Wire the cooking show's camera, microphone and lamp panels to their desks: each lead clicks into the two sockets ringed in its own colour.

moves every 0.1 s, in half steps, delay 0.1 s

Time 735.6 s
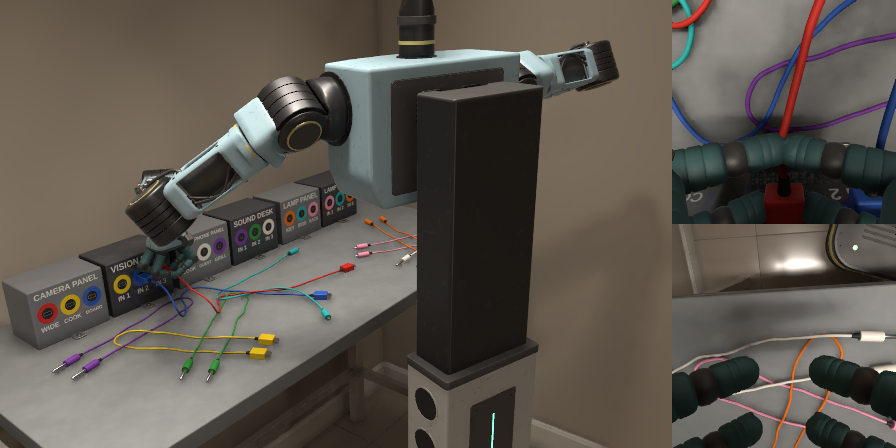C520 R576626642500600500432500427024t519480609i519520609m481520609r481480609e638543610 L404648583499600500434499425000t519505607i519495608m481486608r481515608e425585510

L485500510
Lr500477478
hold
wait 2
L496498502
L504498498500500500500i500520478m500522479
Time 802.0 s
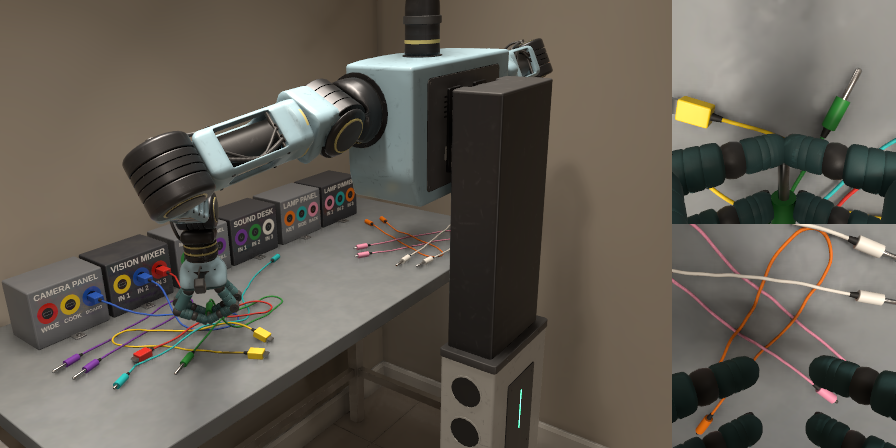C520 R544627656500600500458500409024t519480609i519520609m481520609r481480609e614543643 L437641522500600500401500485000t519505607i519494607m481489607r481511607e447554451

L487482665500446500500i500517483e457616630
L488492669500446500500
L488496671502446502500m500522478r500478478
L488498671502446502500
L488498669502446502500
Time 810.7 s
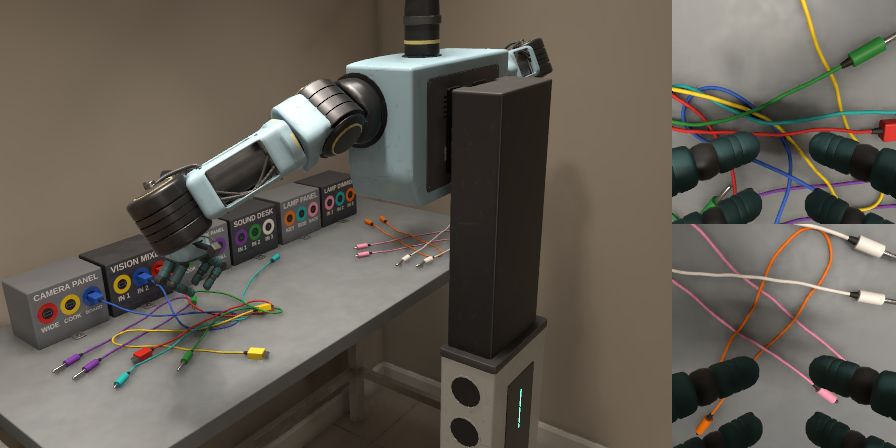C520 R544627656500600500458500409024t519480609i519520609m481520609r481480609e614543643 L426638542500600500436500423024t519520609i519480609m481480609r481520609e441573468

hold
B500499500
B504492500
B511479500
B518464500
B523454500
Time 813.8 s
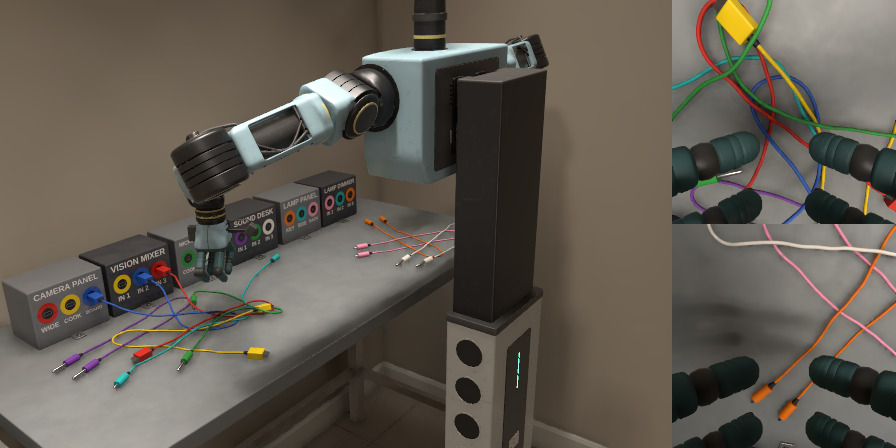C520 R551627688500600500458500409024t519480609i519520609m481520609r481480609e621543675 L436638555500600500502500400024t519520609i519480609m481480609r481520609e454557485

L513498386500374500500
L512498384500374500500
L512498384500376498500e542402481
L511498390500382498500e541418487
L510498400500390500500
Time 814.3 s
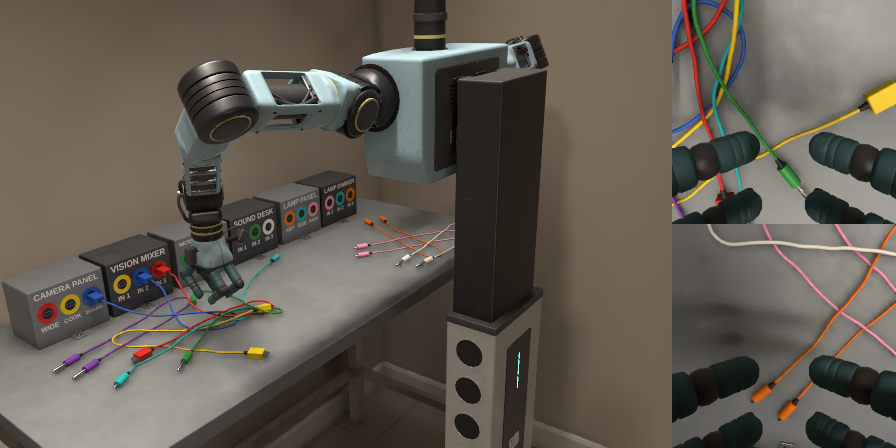C520 R551627688500600500458500409024t519480609i519520609m481520609r481480609e621543675 L438638532500600500579500438024t519520609i519480609m481480609r481520609e461533478

L509500420500412500500
L507500443500438500500
L504500467500466500500
L502498484500484500500
hold
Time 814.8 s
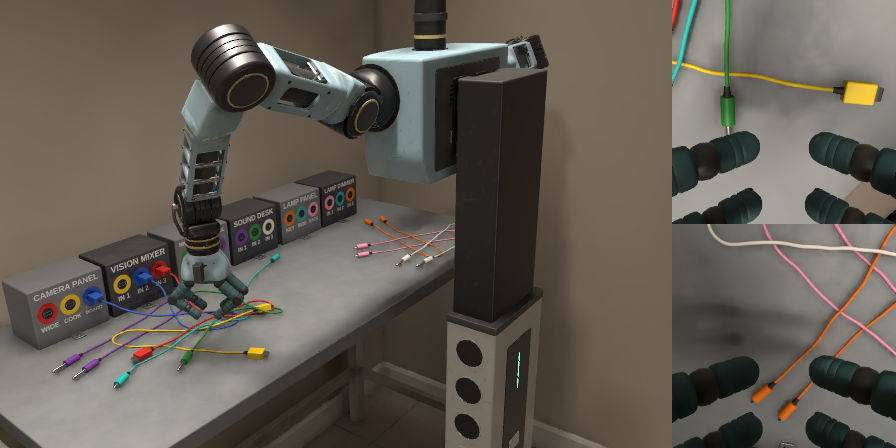C520 R551627688500600500458500409024t519480609i519520609m481520609r481480609e621543676 L440638517500600501600500492024t519520609i519480609m481480609r481520609e467524477

hold
L502500500
hold
L495506505500502500500
L481518512500504500500
L461538527500508500500
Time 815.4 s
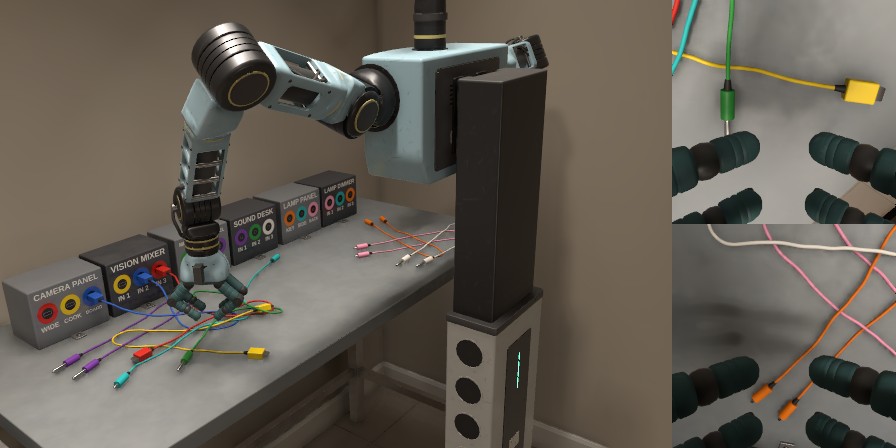C520 R551627688500600500458500409024t519480609i519520609m481520609r481480609e621543676 L439639516500600500600500494024t519520609i519480609m481480609r481520609e467523477

L440556539498512500500
L435574544498514500500
L444588539500512500500
L465592526
L483586512500504502500
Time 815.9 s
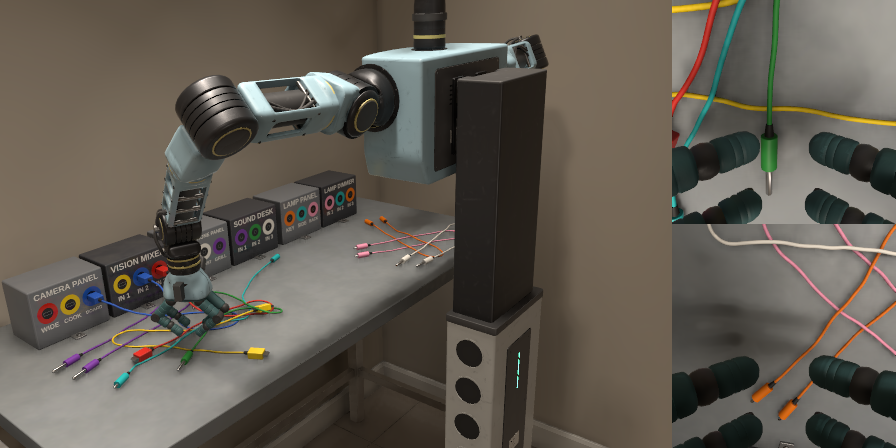C520 R551627688500600500458500409024t519480609i519520609m481520609r481480609e621543675 L428652524501600500599499486024t519520609i519480609m481480609r481520609e459541479

L495570505t500495500i500505500m500505500r500495500
L500550500
L502528500t500495500i500505500m500505500r500495500
L502512498t500495500i500505500m500505500r500495500
Lt500495500i500505500m500505500r500495500
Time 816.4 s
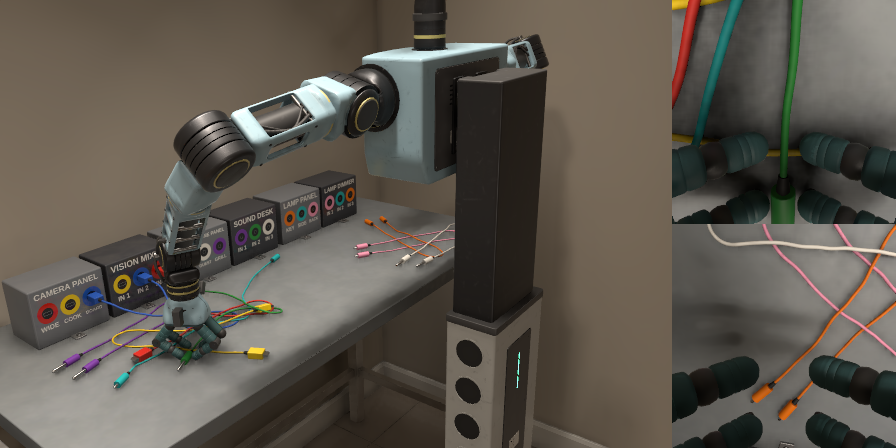C520 R551627688500600500458500409024t519480609i519520609m481520609r481480609e621543675 L426664525500600500599500485014t519515609i519485609m481485609r481515609e456553481

Lt500495500m500505500r500495500
Lt500495500i500504500m500499500r500501500
Lt500495500i500505500
Lt500495500r500501500
Lt500496501i500504501
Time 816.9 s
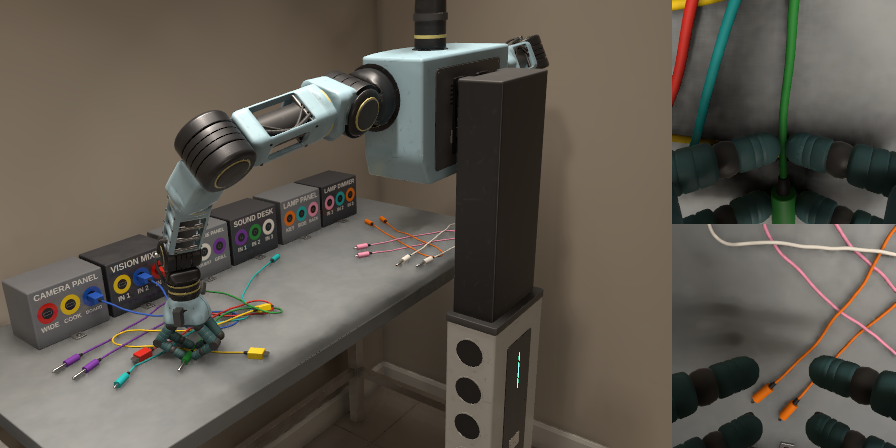C520 R551627688500600500458500409024t519480609i519520609m481520609r481480609e621543676 L427664525500600499599500485001t519508609i519491608m481486608r481514609e456553481

Lt500495501i500504501
Lt500494495i500509493m500510494r500490494
Lt500488489i500518483m500519485r500481484
Lt500484483i500524473m500524476r500476476
Lt500485485i500522476m500522478r500478478
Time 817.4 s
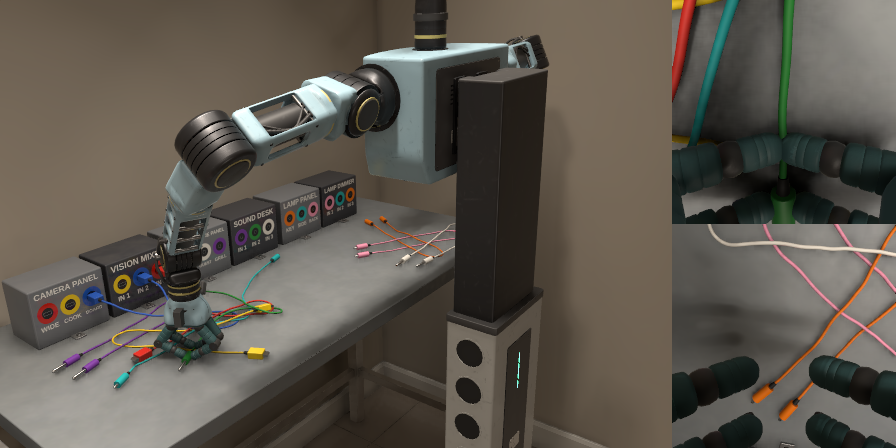C520 R551627688500600500458500409024t519480609i519520609m481520609r481480609e621543676 L427664525500600500599500485000t519504608i519493607m481488607r481511607e456553481

L500502500i500521478m500522479
Lm500521480
hold
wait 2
L502494500
L502482500
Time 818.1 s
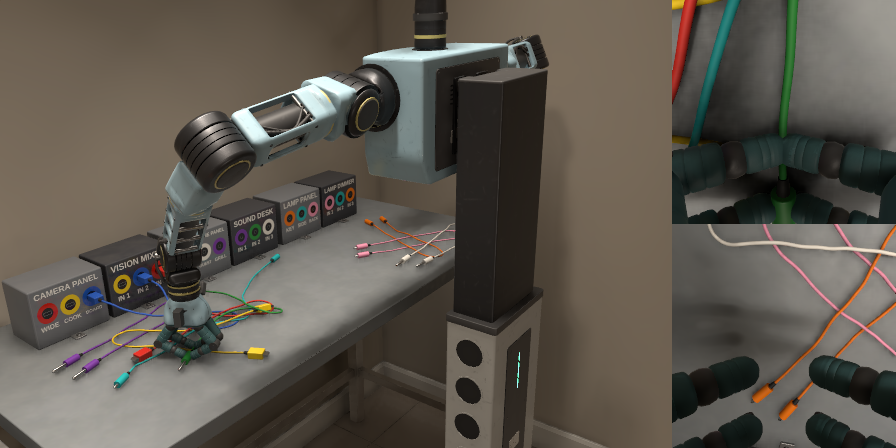C520 R551627688500600500458500409024t519480609i519520609m481520609r481480609e621543676 L427664525500600499599500485000t519504607i519494607m481489607r481511607e456554481

L500460500
L500436500
L502410498
L504394500500502500500
L504392514500514500500
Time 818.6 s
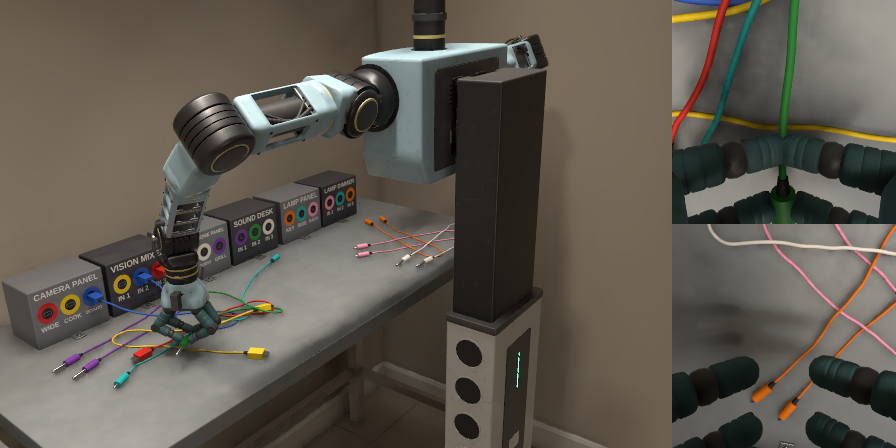C520 R551627688500600500458500409024t519480609i519520609m481520609r481480609e621543675 L426653525500600500599500485000t519504607i519494607m481489607r481511607e457547480

L504400530500530498500
L505428560500558498500
L508454584500584498500
L511480607500606498500
L512494619500620500500
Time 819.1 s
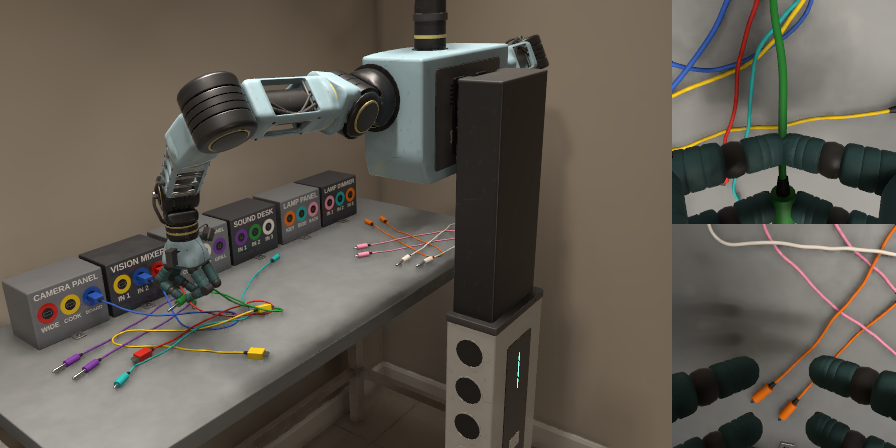C520 R551627688500600500458500409024t519480609i519520609m481520609r481480609e621543676 L427637535500600499588499453000t519504607i519494607m481489607r481511607e459539479

L513502627502626500500
L513504629502628500500
L513504629502630500500e465612577
L513504629500630500500
L513504629500630500500
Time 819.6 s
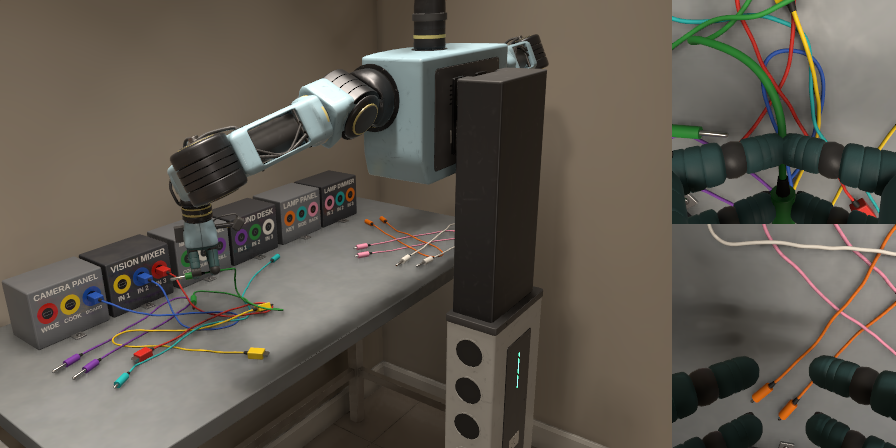C520 R551627688500600500458500409024t519480609i519520609m481520609r481480609e621543675 L429638560501600500520499402000t519504607i519495607m481489607r481511607e452562488

L513508627500626500500
L506514618502610500500
L494524605502590502500
L482536583502562502500
L473544562502536502500
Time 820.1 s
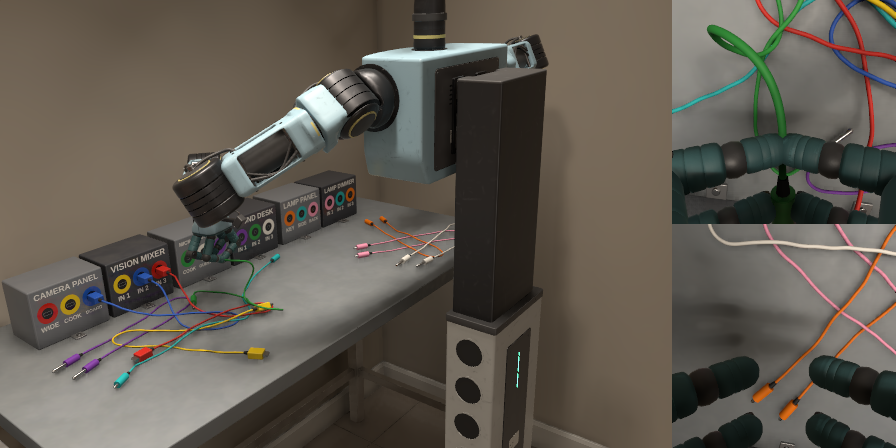C520 R551627688500600500458500409024t519480609i519520609m481520609r481480609e621543675 L430641585501600499445500417000t519504607i519495607m481489607r481511607e447577509

L472542538502518502500
L477534523502506502500
hold
L494510501
hold
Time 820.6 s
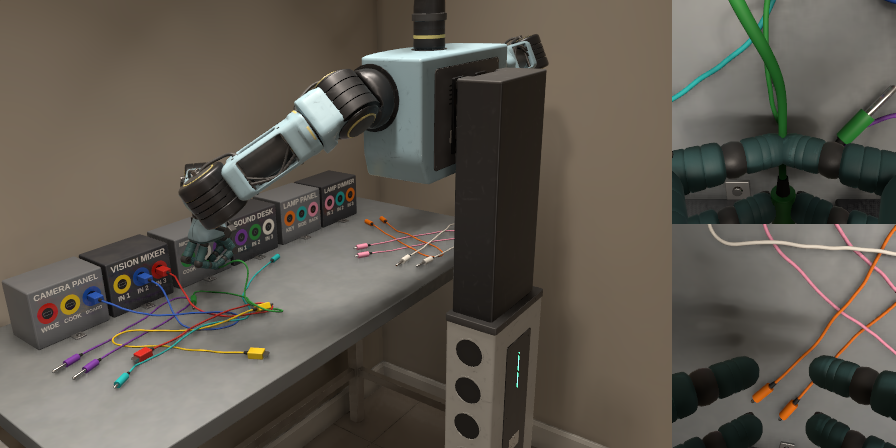C520 R551627688500600500458500409024t519480609i519520609m481520609r481480609e622543675 L425648592500600499435500424000t519504607i519495607m481489607r481511607e446581519

hold
L500500498
hold
hold
hold
hold
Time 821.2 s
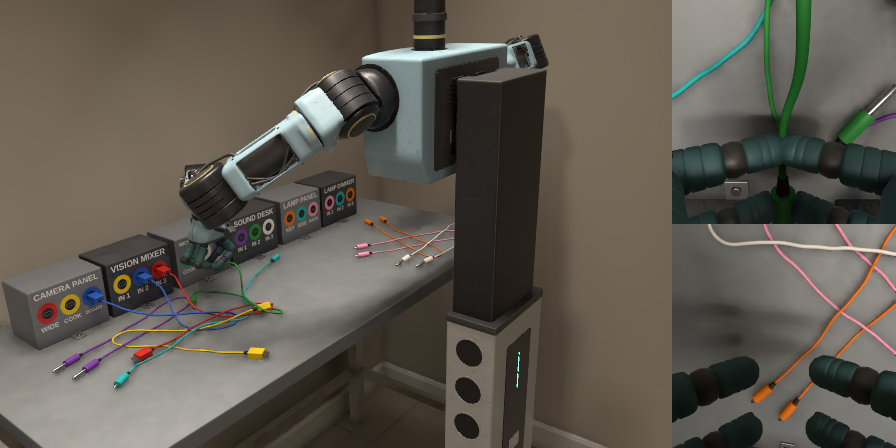C520 R551627688500600500458500409024t519480609i519520609m481520609r481480609e621543675 L425648592500600500435500424000t519504607i519495607m481489607r481511607e446581519

L498498498
L494498499502502502500
L488498503
L481500510502502504500
L478500517
L476500519
L476500519
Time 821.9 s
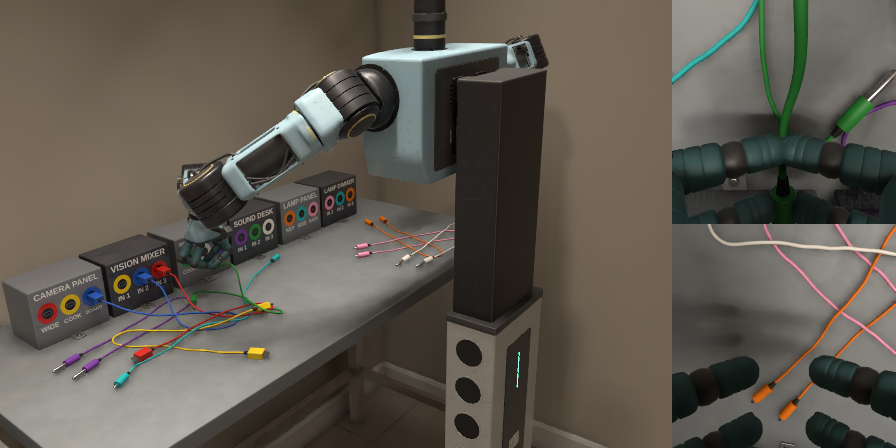C520 R551627688500600500458500409024t519480609i519520609m481520609r481480609e621543675 L422648594499600501435500424000t519504607i519495607m481489607r481511607e446581521

L476498519
L474498521
L472498521
L474500519
L474498519
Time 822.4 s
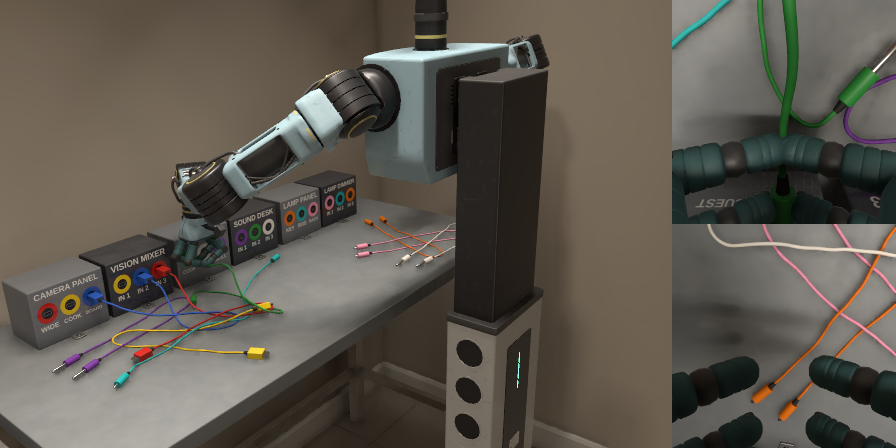C520 R552626687500600500458500409024t519480609i519520609m481520609r481480609e621543675 L418648597499600501435500424000t519504607i519495607m481489607r481511607e446582526

L482500514
hold
hold
hold
hold
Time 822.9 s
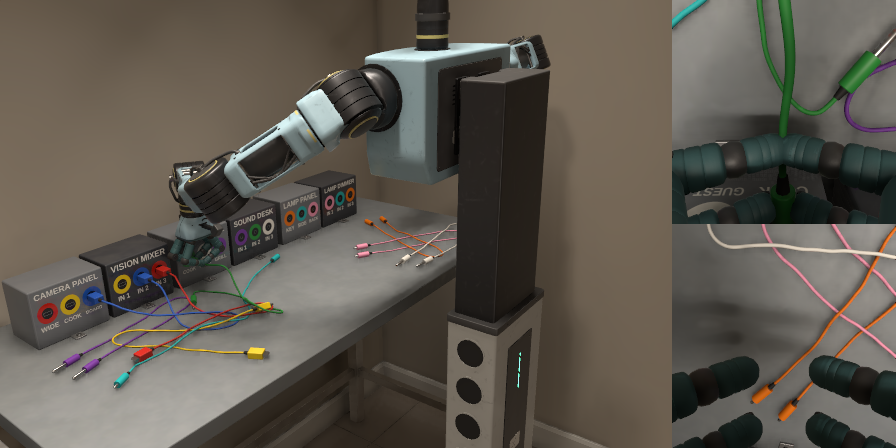C520 R552626687500600500458500409024t519480609i519520609m481520609r481480609e621543676 L416648599498600501435499424000t519504607i519495607m481489607r481511607e446582529

L496498502
L503498496t500487487i500520479r500479480
Lt500493492i500513487m500516487r500485487
Lt500505499i500499497m500503497r500497497
Lt500515502i500487502m500492502r500508502
Lt500516502i500484502m500491502r500510502
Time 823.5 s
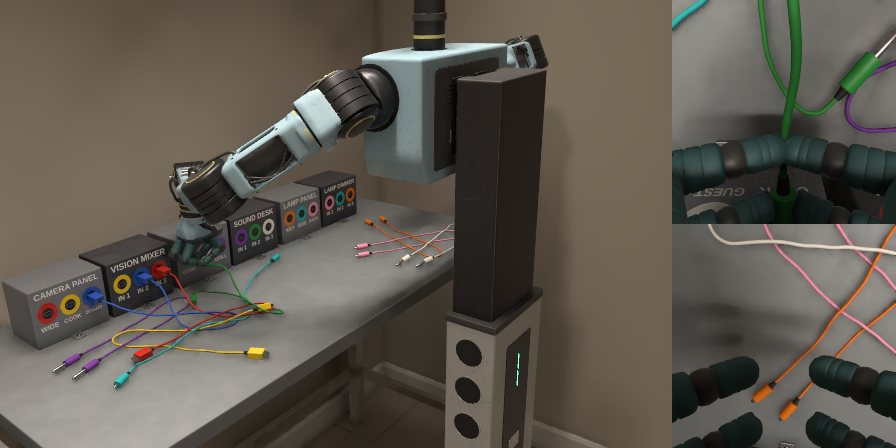C520 R551627688500600500458500409024t519480609i519520609m481520609r481480609e621543676 L417648599498600501435500424000t519507607i519494606m481488607r481512607e445582527

L500500498500500500500t500514503i500484503m500490502r500510502
L500500498t500506501m500494501r500506501
L503494496t500501500i500497500m500498500r500502500
L507484493t500499500i500501500r500499500
L516468486m500501500
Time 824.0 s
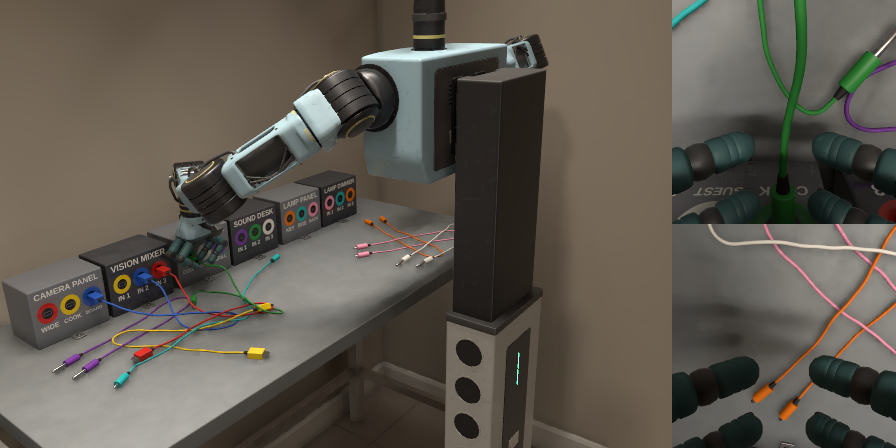C520 R551627688500600500458500409024t519480609i519520609m481520609r481480609e621543675 L417648598498600501435499424027t519521609i519478609m481479609r481521609e445582527

L528454481500502498500t500499500
L546448484498514496500
L566448494498532496500t500502500i500498500m500498500r500502500
L587462522498560496500
L602476548498586498500
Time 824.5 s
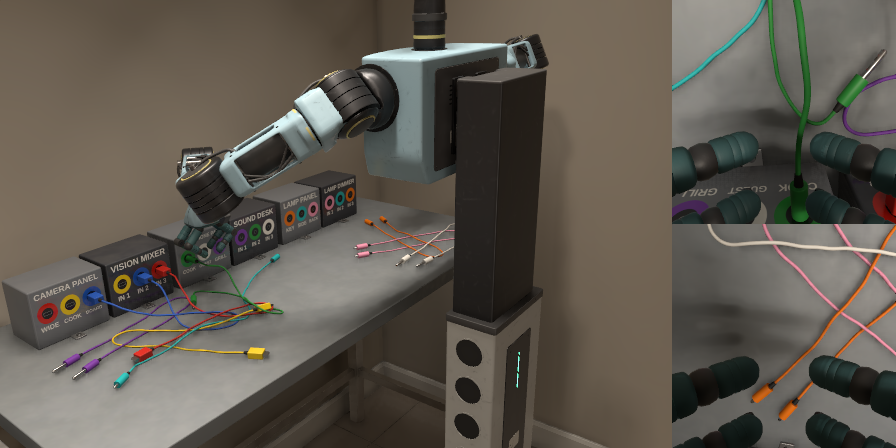C520 R551627688500600500458500409024t519480609i519520609m481520609r481480609e622543675 L425639596499600501428500431026t519521609i519479609m481479609r481521609e445579522

L612490575498606498500e498504565
L615498589500618498500r500501500
L618502597500624498500
L620504596500626500500
L620502596500626500500
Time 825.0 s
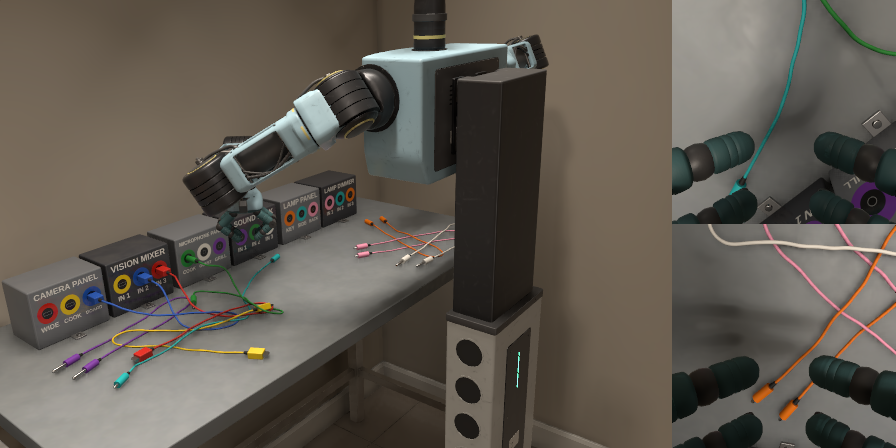C520 R551627688500600500458500409024t519480609i519520609m481520609r481480609e621543675 L447637612500600500400500500029t519522609i519477609m481477609r481522609e445580534

L618502595502624500500
L614502591502618498500
L602502582502608498500
L582502565502586500500
L558500545502562500500
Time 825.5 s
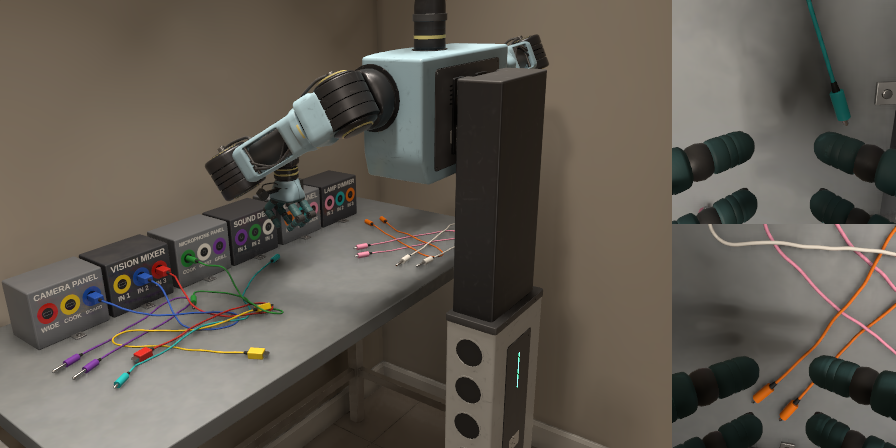C520 R551627688500600500458500409024t519480609i519520609m481520609r481480609e622543675 L470638632500600499433501574029t519522609i519477609m481477609r481523609e450580556

L533500524502536500500
hold
hold
hold
hold
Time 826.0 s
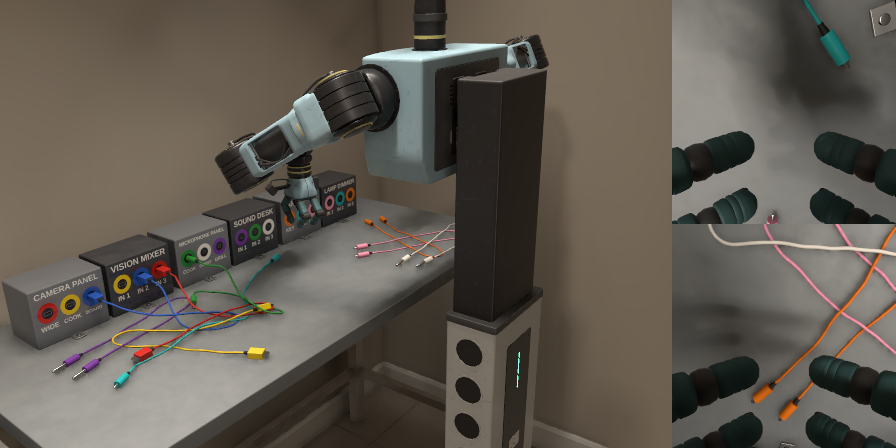C520 R551627688500600500458500409024t519480609i519520609m481520609r481480609e621543675 L475638636500600500450500587029t519522609i519477609m481477609r481523609e454579563

hold
B499502500
B496510500
L500498496 B491521500
B486533500
B482542500
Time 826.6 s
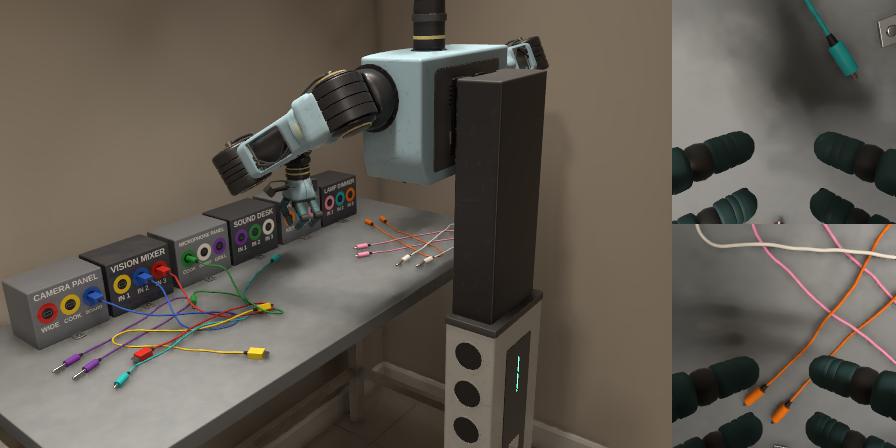C520 R550627683500600499458499409024t519480609i519520609m481520609r481480609e620543671 L474639632500600499450500586029t519522609i519477609m481477609r481523609e452579558

B478550500
B475557500
B474561500
B473563500
B473562500
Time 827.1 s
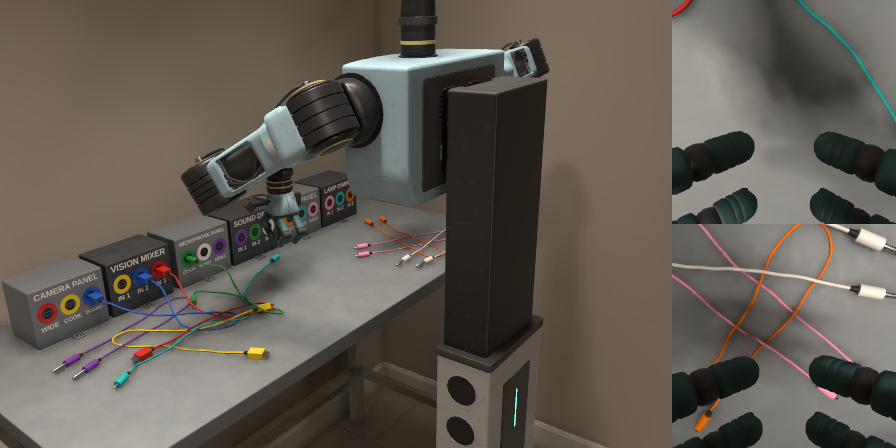C520 R541627653500600500458500409024t519480609i519520609m481520609r481480609e612543644 L465638601500600500450500586029t519522609i519477609m481477609r481523609e444579531

B474560500
B476556500
B479549500
B483541500
B487531500
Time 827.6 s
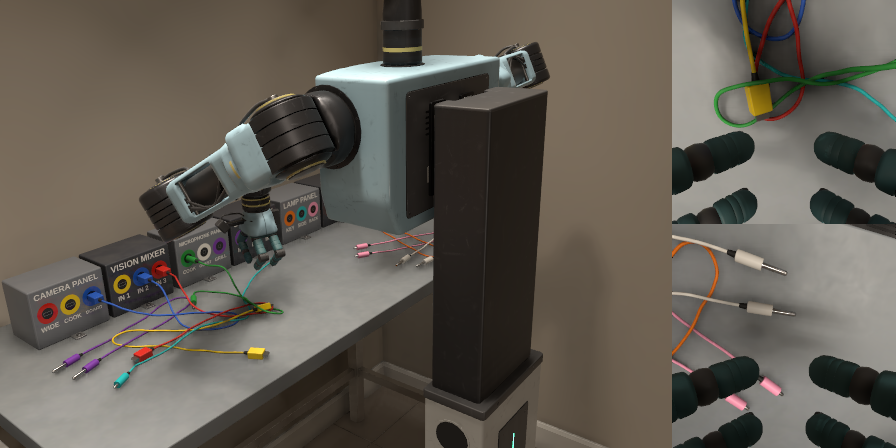C520 R532626622500600500458500409024t519480609i519520609m481520609r481480609e603543613 L456638571500600500450500586029t519522609i519477609m481477609r481523609e435579500

B491521500
hold
hold
hold
hold
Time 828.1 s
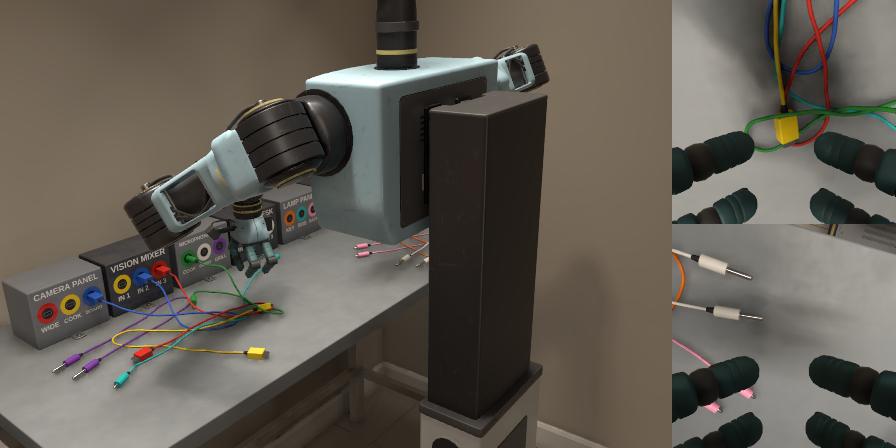C520 R529627615500600500458500409024t519480609i519520609m481520609r481480609e600543603 L453638564500600500450500586029t519522609i519477609m481477609r481523609e432579490

hold
hold
hold
hold
hold
